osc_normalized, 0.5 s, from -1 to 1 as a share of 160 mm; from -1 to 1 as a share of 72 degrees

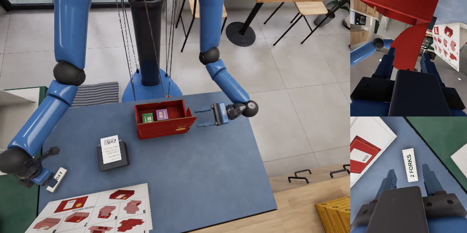R 667 -503 91, 26 -17 -95, -55 -83 0, 57. L 523 152 165, -2 -97 -24, 99 1 -11, 56. Base. Camera 710 -69 843, -29 16 -94, 18 98 11

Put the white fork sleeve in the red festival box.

[-0.001, -0.003, -0.374, 0.000, 0.000, 0.000, -0.22, 0.000, 0.000, 0.000, 0.000, 0.000, 0.000, -0.20, 0.000, 0.000, 0.000]
